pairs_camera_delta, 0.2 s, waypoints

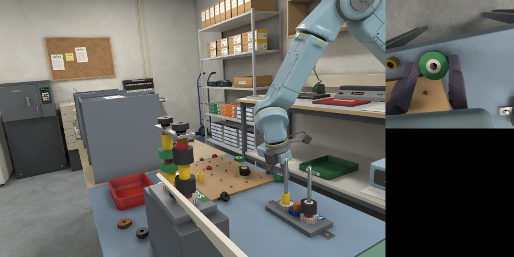R 273 138 762, 31 89 32, 44 16 -88, 42. Camera 344, -8 -97 -22

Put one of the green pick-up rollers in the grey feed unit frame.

position x=+0 y=+2 z=-1 rotation rx=+0.7 ry=-0.1 rz=+0.4 grip=-40
